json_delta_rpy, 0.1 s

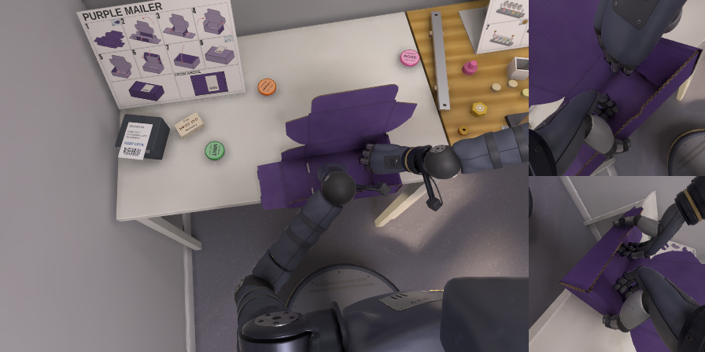R 476 -88 873, 53 -19 -83, 6 98 -19, 51, tips 16 10 125, 20 76 126, 4 77 125, -12 72 122, -27 74 109. L 413 45 844, -20 3 -98, -96 19 20, 55, tips 16 -11 124, 19 -81 125, 4 -82 125, -12 -77 122, -28 -79 109. Base. Camera 137 198 1772, 35 4 -94, -11 -99 -8

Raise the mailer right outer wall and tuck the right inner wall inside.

{"right": {"grip": 0.38}, "left": {"grip": 0.55}}
